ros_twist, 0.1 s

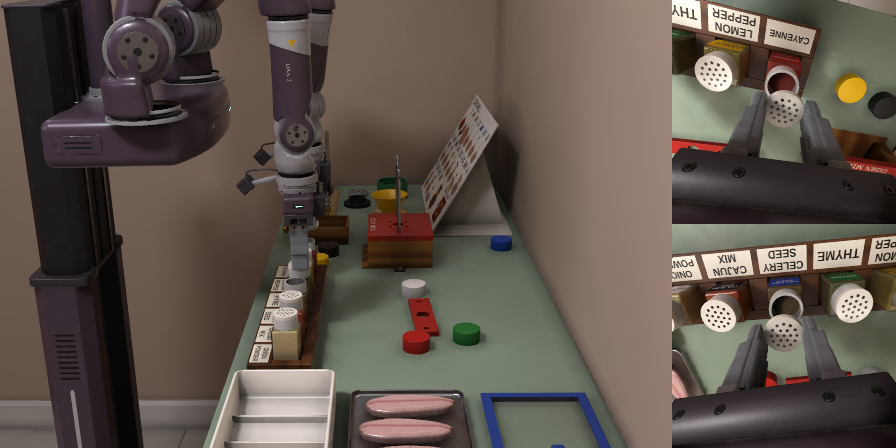R 291 -147 145, 0 0 -100, -9 100 0, 37. L 292 78 145, 0 0 -100, -1 100 0, 37. Base. Camera 415 -1521 649, -4 95 -31, 100 3 -3

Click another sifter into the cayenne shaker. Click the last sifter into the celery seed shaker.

right_twist: {linear: {x: -0.028, y: -0.002, z: -0.008}, angular: {x: 0.02, y: -0.02, z: -0.03}}
right_gripper: {position: 0.027}
left_twist: {linear: {x: -0.017, y: -0.010, z: -0.009}, angular: {x: 0.00, y: 0.00, z: 0.00}}
left_gripper: {position: 0.027}
cmd_vel: {linear: {x: 0.000, y: 0.000}, angular: {z: 0.00}}
